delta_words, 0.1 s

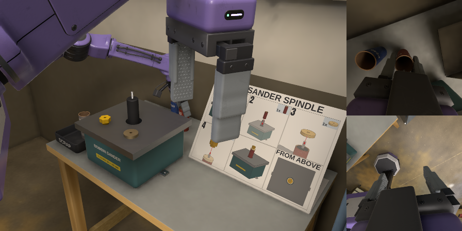R 33 147 307, 0 100 0, 39 0 -92, 94. L 49 539 1087, 27 96 10, 36 0 -93, 41. Base. Camera 624, 0 46 89, 100 -1 0

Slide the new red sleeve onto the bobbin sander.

R right 0 L left 2 up 32 near 2 tipaway 0 close 3 B500500500
